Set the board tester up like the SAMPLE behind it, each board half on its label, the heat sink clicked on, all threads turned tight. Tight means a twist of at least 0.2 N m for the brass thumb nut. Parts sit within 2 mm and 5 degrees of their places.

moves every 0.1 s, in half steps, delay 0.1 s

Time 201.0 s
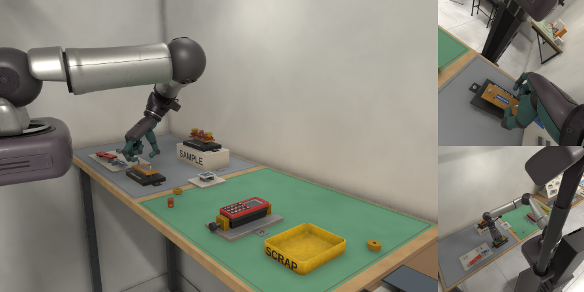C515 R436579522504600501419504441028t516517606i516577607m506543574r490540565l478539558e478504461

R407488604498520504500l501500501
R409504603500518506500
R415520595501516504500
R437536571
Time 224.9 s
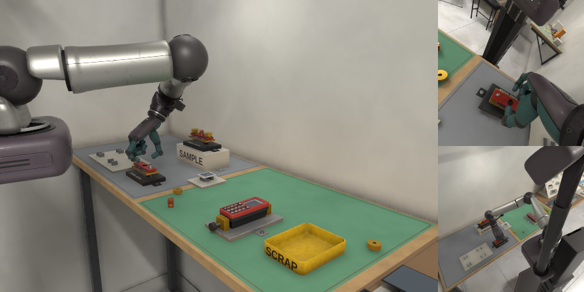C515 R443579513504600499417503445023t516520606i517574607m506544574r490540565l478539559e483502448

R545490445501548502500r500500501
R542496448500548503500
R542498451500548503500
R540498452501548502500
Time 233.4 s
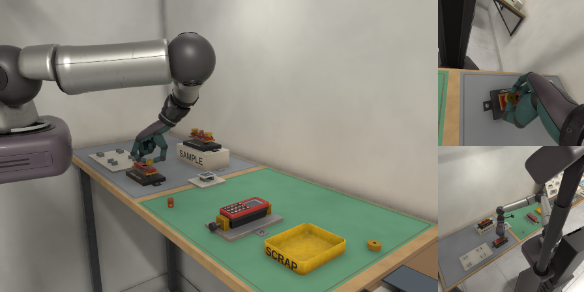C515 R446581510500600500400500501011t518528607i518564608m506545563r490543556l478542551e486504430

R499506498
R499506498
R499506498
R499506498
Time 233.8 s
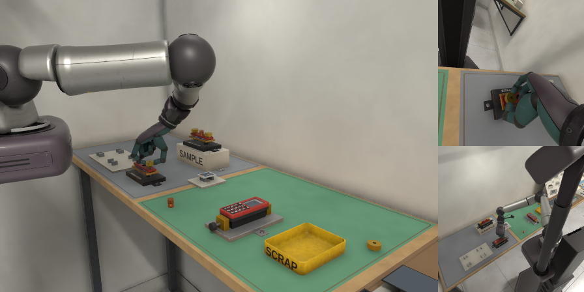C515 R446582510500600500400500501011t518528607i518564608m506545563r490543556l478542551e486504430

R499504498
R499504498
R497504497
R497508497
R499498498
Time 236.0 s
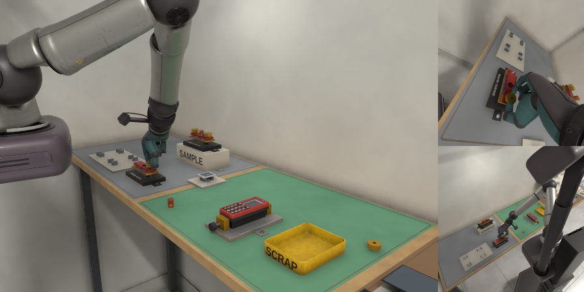C515 R447584509500600499467501594011t516528606i518564607m506545563r490543556l478542551e473464431

R499498496502586499500
R499498496499594496500
R500498494499600496500
R500498494498606494500t504507497
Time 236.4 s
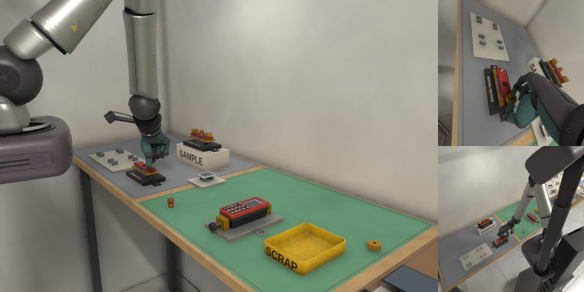C515 R447584509498600500516500599011t515529607i518564608m506545563r490543556l478542551e450447458

R499498493499608496500e377482614
R498498494497608497500
R495498494497606497500
R496498495497606497500e387500571
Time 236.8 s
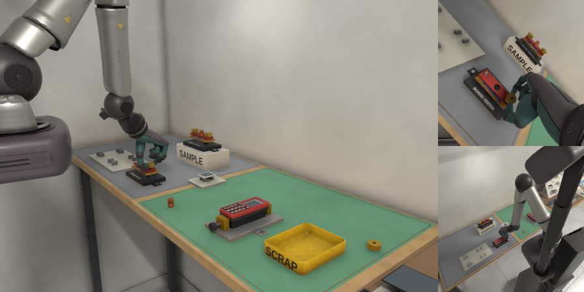C515 R447584508499600501570500572011t518528607i518564608m506545563r490543556l478542551e431445474

R495498497499604498500
R493500498500602500500e448510537
R493500498500608500500e494518524
R493500498498618501500
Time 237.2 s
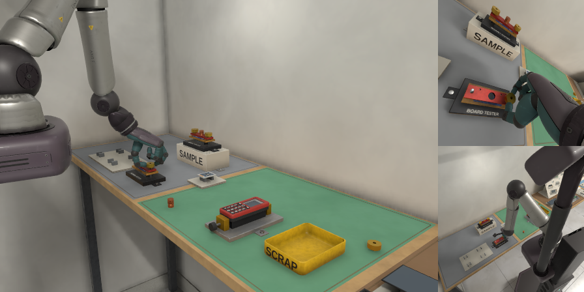C515 R447584508501600501598499520011t518528607i518563608m506545563r490543556l478542551e420446481

R492500499500628503500e545536519
R490502501498634504500
R490502501500636503500
R491502502500636503500
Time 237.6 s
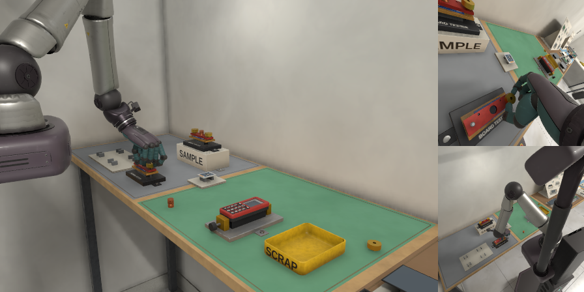C515 R446583508501600501587499450011t518528607i518563608m506545563r490543556l478542551e427452485

R493502504500636503500
R493502504501636504500
R494502505503636503500e592552481
R497502505503636503500e622560455
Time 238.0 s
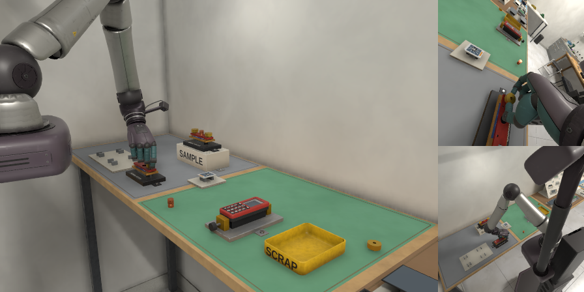C515 R445584508501600500527499404011t518528607i518563608m506545563r490543556l478542551e437460485

R497502505501622502500e629562438
R498500504501602502500e613554434
R500500503501570502500
hold
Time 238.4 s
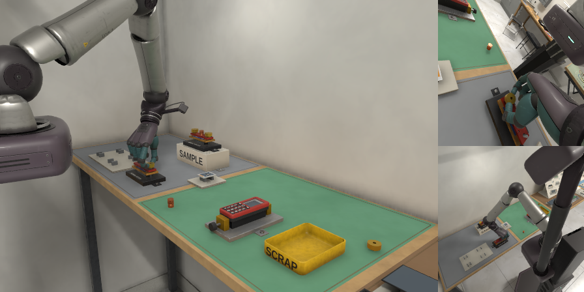C515 R445584509501600499462500407011t518528607i518563608m506545563r490543556l478542551e456468476

R498500501
hold
hold
R500500500t500508496i502492496e512510492
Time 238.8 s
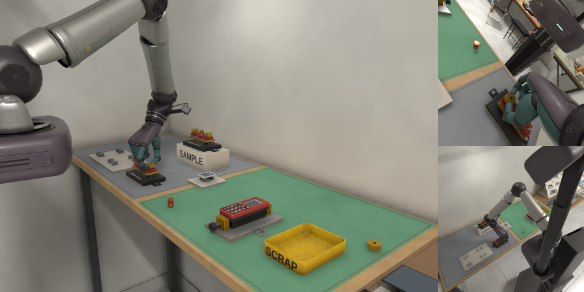C515 R445584509501600499452499412011t518528607i518563608m506545563r490543556l478542551e457469475

R502502499503498500500t500504498i501496498e518514490
R502500499503494500500t500499500i500501500e519514489
R500500497501488502500t500497500i499502500e513512494
R500500497501474502500t500495500i499504500
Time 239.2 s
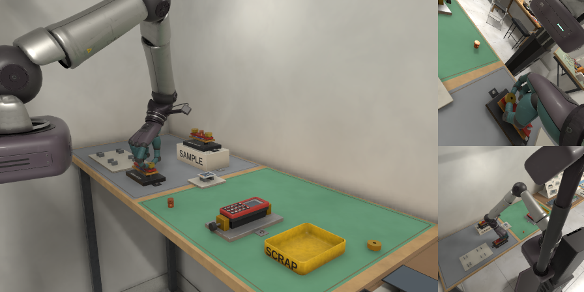C515 R445584509501600499454500411013t517527607i518564608m506545563r490543556l478542551e460470473

R499500498501454502500t499494500i499507500m500499504r500499502l500499501
R497500497503422500500t499497500i499505500m500498507r500498506l501498505
R497500497502392499500t500500499m500498508r500499504l500499504
R499498496502372499500m500500506r501497504l500499503
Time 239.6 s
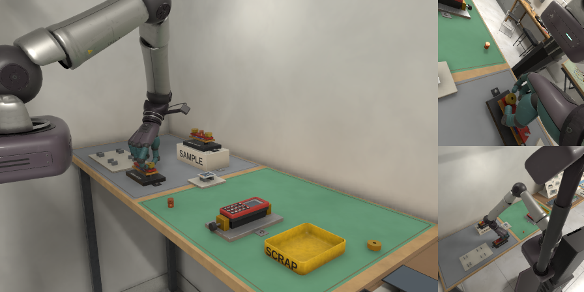C515 R445584508500600500482500402020t517522607i517571608m506543568r490542559l478540554e457470476

R500498497500364500500m500500504r500498504l500500502e447462527
R500498497500364500500t500501500
R500498497499364498500r500500502l501500502
R502498496499364498500m500500501r500500502
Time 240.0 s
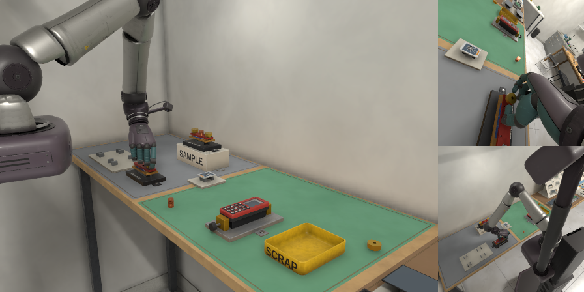C515 R445584508499600500555501417019t517523606i517571608m506543574r490540564l478540556e449463479

R502498499502362499500l500500502
R502496499502362499500l500500502
R500496497502362499500r500501501
R500498497500362500500
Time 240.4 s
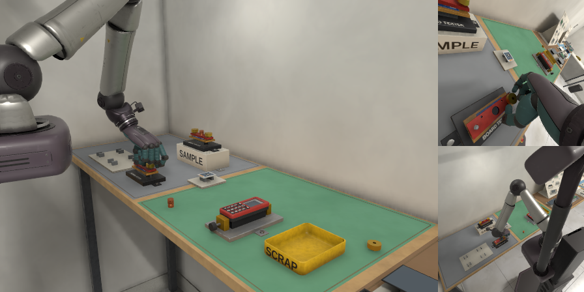C515 R446584508500600500598500481018t517523606i517571608m506543574r490540565l478540559e446455475

R499498498500362500500
R499498498500362500500e534476426
R499498498501364502500
R499498498501364502500
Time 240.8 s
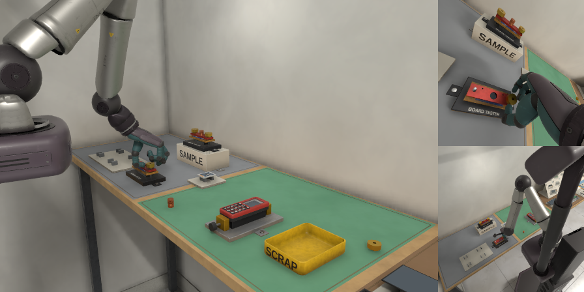C515 R446584509500600499582501557018t517524606i517571608m506543574r490540566l478540559e450451464

R499498498503362500500
R499500498503362500500
R500500497503362500500
R505500496502364499500
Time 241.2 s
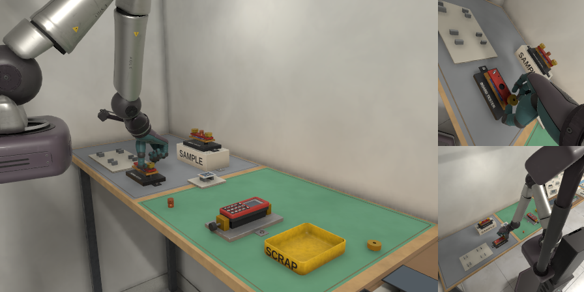C515 R445584510499600499518501598018t517524606i517571608m506543574r490540566l478540559e463454445

R510498496502364499500e606624350
R513496497502364499500e591640385
R511494501503364500500e571640436
R507496502503364503500e553626491
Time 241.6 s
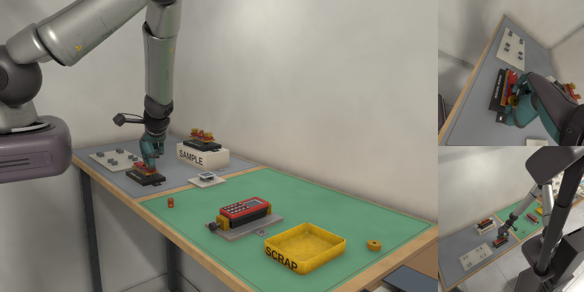C515 R445584509501600499442502582018t517524606i517571608m506543574r490540566l478540559e478474426

R504496502501368504500
R501496502500384503500
R498496501500408503500
R498498501500442503500
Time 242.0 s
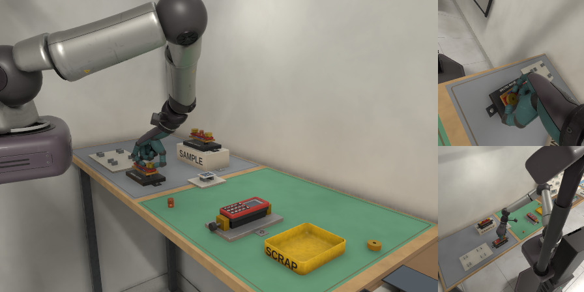C515 R446584509501600500404501530018t517524606i517571608m506543574r490540566l478540559e482485430

hold
R499498498500490500500
hold
R499498498
